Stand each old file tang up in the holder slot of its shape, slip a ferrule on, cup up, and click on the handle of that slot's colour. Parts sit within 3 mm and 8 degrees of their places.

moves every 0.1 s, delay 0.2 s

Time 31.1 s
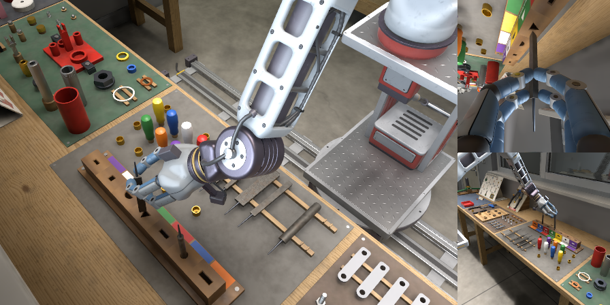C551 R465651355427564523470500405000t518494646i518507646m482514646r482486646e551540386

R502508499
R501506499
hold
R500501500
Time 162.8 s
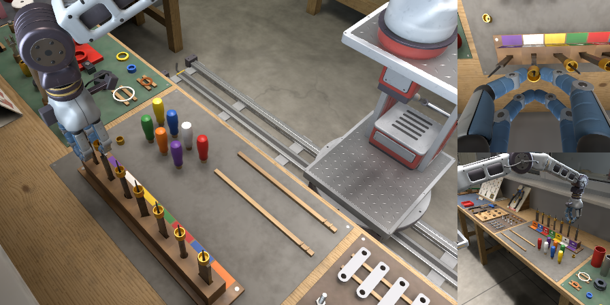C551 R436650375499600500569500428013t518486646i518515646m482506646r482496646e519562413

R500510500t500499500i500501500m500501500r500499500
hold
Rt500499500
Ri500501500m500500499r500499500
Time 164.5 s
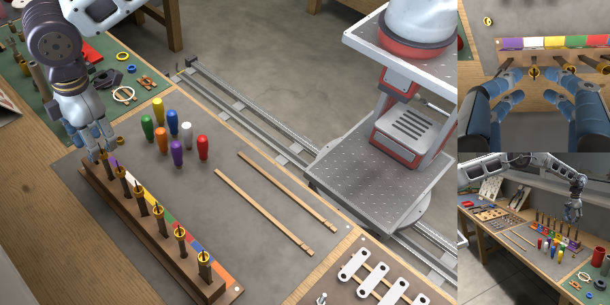C551 R439647379498600498569500428026t518479646i518522646m482521646r482479647e521553416

R517519538495500505500
R510528542494500507500
R500534543493500508500
R490539540492500508500
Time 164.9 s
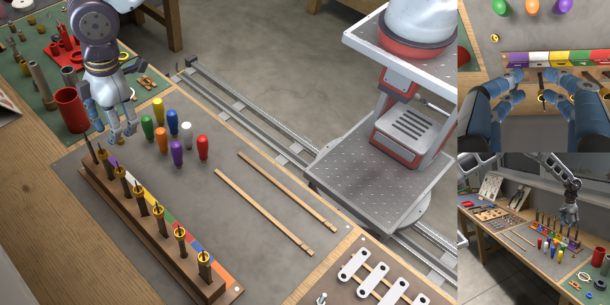C551 R445652392491599492569500428026t518479647i518521646m482521646r482479647e525541422

R482541537492500507500
R477543531494500507500
R476540524495500506500
R481531515496500504500
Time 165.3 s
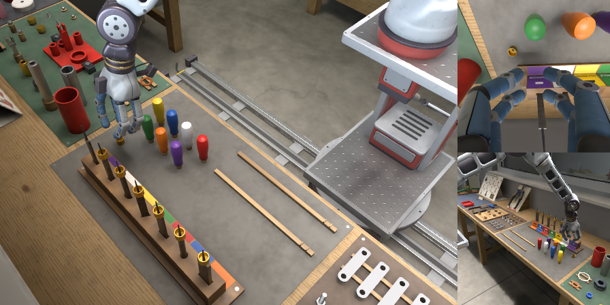C551 R439670408480596480569500428026t518479647i518521646m482521646r482479647e520544434

R488521508498500503500
R495510502499500502500
hold
hold
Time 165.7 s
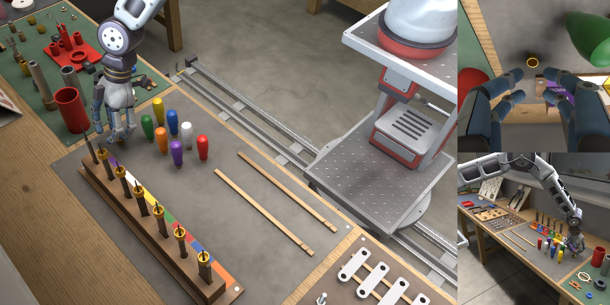C551 R432681413475594476569500428026t518479647i518521646m482521646r482479647e513556439

hold
R501504500
R501509500
R501514500
R500516500500499500500t500502500i500499500m500499500r500502500
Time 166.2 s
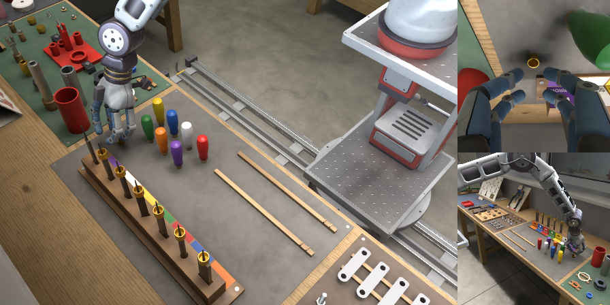C551 R432682413474594476569500428026t518479647i518521646m482521646r482479647e513557439

R500513500t500505500i500496500m500496500r500505500
R500508500r500505500
Rt500505500i500496500m500496500r500505500
Rt500505500i500496500m500496500r500505500
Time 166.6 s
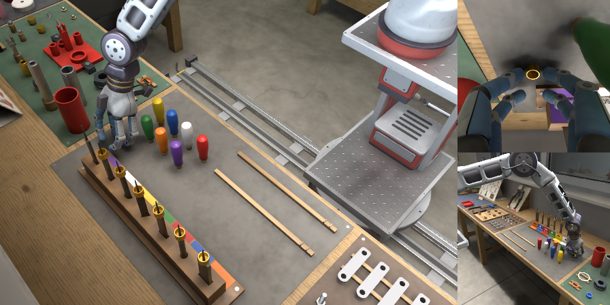C551 R432688413475594475570500428023t518481647i518520646m482520646r482481647e511562439

Rt500505500i500495500m500496500r500505500
Rt500499500i500501500m500496500r500505500
Rm500496501r500505500
Ri500500499m500496500r500505499
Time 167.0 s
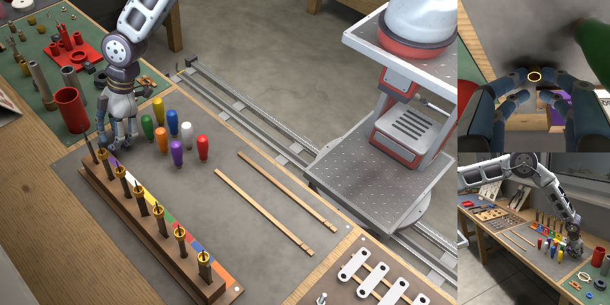C551 R432689413475594475570500428015t518486647i518517647m482515646r482487647e511562439

Rm500495500r500506500
Rm500494500r500505500
Rm500495500
Rt500502499i500499500m500498499r500502499
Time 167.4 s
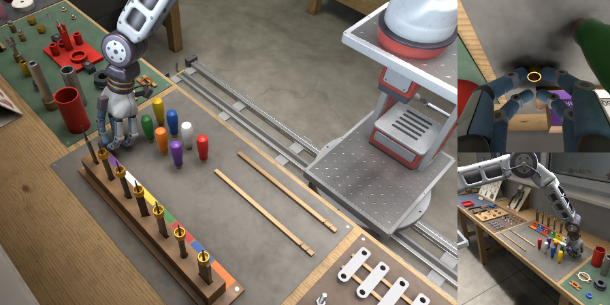C551 R432689413475594475570500428017t518484647i518518646m482510647r482493646e511562439

Rt500507497i500491497m500491495r500509495
Rt500512495i500484494m500484492r500517491
Rt500512495i500483493m500483491r500517491
Rt500511496
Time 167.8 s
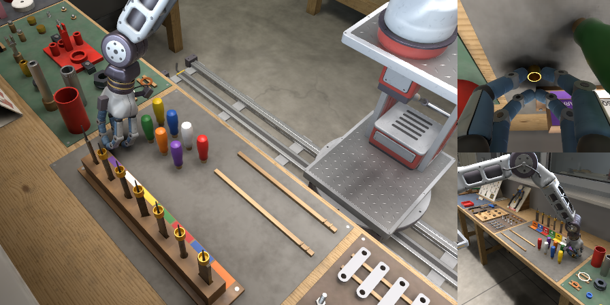C551 R432689413475594475570500428015t518486646i518517646m482507646r482495646e511562439

Rt500511496i500483493r500517491
Rm500483492
R500499500t500512495i500482493m500483491r500518491
R500494500m500482491
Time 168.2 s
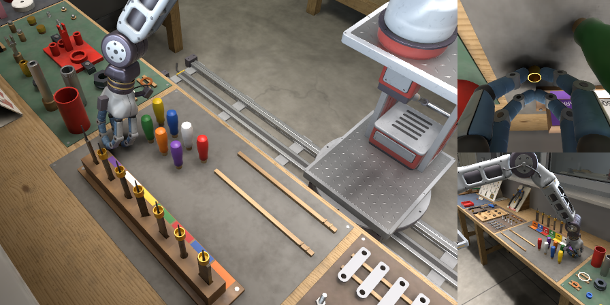C551 R432689413475594475570500428012t518487646i518516646m482507646r482496646e511562439

R500486499r500519490
R500469497
R500453493
R500442488
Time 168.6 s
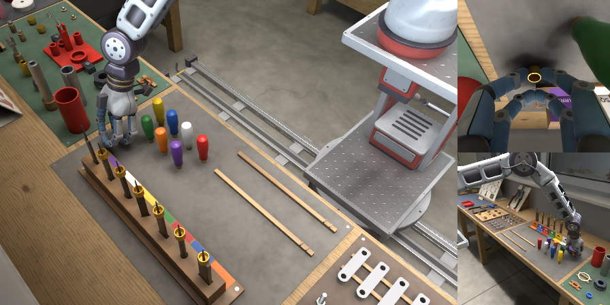C551 R432686413475594475570500428012t518487646i518516646m482507646r482496646e512560439

R499440482
R497441474
R495445468
R491455462
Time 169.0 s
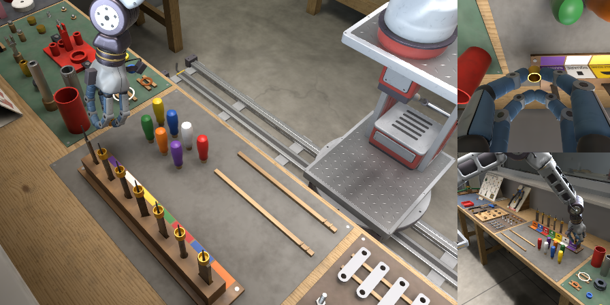C551 R432663408474594475570500428012t518487646i518516646m482507646r482496646e519545437

R486467461500501500500
R486483467
R489494478
R494500490
